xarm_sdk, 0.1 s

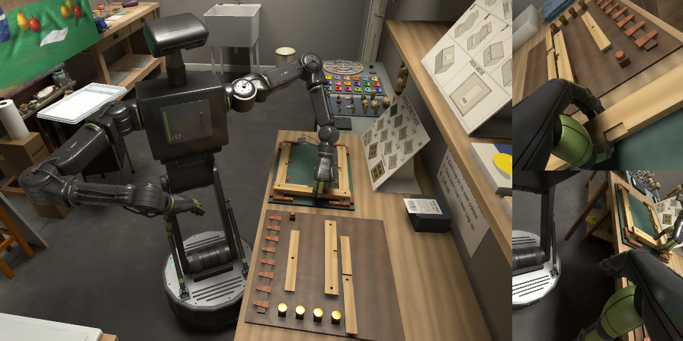R 346 -97 155, 0 1 -100, -62 78 0, 96, tips 15 -12 123, 21 106 124, 4 106 125, -13 107 122, -28 104 102. L 272 432 55, -3 -7 -100, -87 49 -1, 35, tips 15 -21 124, 23 -71 126, 6 -71 125, -10 -43 56, -22 -42 51. Base. Camera 1122 -114 926, -75 26 -61, 35 94 -3
right.set_servo_cartesian([346.2, -97.2, 154.7, 179.8, 0.2, -141.3])
right.set_gripper_position(850)
right.move_thumb(15.0, -12.1, 123.1)
right.move_index(21.1, 105.7, 124.2)
right.move_middle(4.0, 106.3, 125.3)
right.move_ring(-12.5, 106.7, 121.6)
right.move_little(-28.1, 104.4, 102.2)
left.set_servo_cartesian([272.3, 431.9, 55.5, -179.5, -4.6, -119.4])
left.set_gripper_position(308)
left.move_thumb(14.7, -20.8, 124.4)
left.move_index(23.3, -70.6, 125.5)
left.move_middle(6.1, -70.7, 125.2)
left.move_ring(-10.1, -43.2, 55.8)
left.move_little(-22.0, -42.0, 50.9)
base.move(0.0, 0.0, 0.0)

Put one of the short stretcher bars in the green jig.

right.set_servo_cartesian([346.1, -97.2, 154.8, 179.8, 0.3, -141.3])
right.move_thumb(14.9, -12.0, 123.1)
right.move_ring(-12.6, 106.7, 121.6)
left.set_servo_cartesian([273.4, 433.3, 52.5, -179.6, -4.5, -119.4])
left.set_gripper_position(176)
left.move_thumb(15.8, -39.5, 120.3)
left.move_index(22.4, -61.6, 123.5)
left.move_middle(5.8, -61.7, 122.2)
left.move_ring(-10.0, -42.8, 55.8)
left.move_little(-21.5, -41.9, 51.1)
base.move(0.2, -0.2, 0.0)
